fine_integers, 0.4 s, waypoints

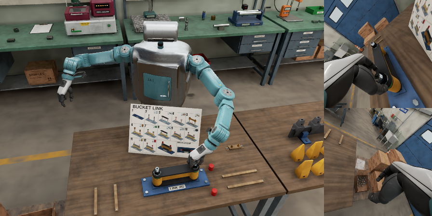R 521 -423 272, 0 0 -100, 99 -14 0, 26, tips 15 19 124, 15 75 125, 6 44 74. L 615 372 132, 0 0 -100, -67 74 0, 26, tips 15 -19 125, 16 -75 126, 6 -44 74. Base. Camera 1417 432 1118, -75 -23 -62, -31 95 2
52111,-42334,27224,-23754,-20551,-5,2566,1459,1864,12413,1486,7496,12540,647,4364,7418,61496,37204,13160,-11258,29305,-1,2576,1528,-1863,12487,1558,-7503,12581,645,-4375,7421,0,0,0

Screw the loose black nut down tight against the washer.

52115,-42339,27219,-23753,-20551,-5,2614,1456,1901,12415,1485,7485,12537,646,4381,7345,61554,37159,13121,-17632,26008,7,2613,1508,-1868,12487,1558,-7410,12581,646,-4378,7434,2,8,-4
